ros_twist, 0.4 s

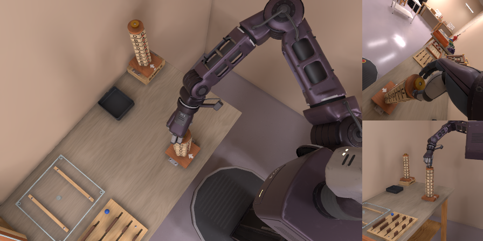R 399 -2 274, 0 0 -100, -13 99 0, 37, tips 13 15 104, 20 64 105, 5 65 105, -8 34 55, -18 33 50. Base. Camera 263 178 1083, 20 -25 -95, -79 -61 0

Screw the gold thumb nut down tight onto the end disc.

twist: {linear: {x: 0.003, y: 0.000, z: -0.002}, angular: {x: -0.01, y: -0.02, z: 1.68}}
gripper: {position: 0.039}
thumb: {thumb_x: 0.000, thumb_y: 0.001, thumb_z: -0.001}
index: {index_x: 0.000, index_y: 0.002, index_z: -0.001}
middle: {middle_x: 0.000, middle_y: 0.001, middle_z: 0.001}
ring: {ring_x: 0.000, ring_y: 0.002, ring_z: 0.001}
little: {little_x: 0.000, little_y: 0.000, little_z: 0.000}
cmd_vel: {linear: {x: 0.000, y: 0.000}, angular: {z: 0.000}}
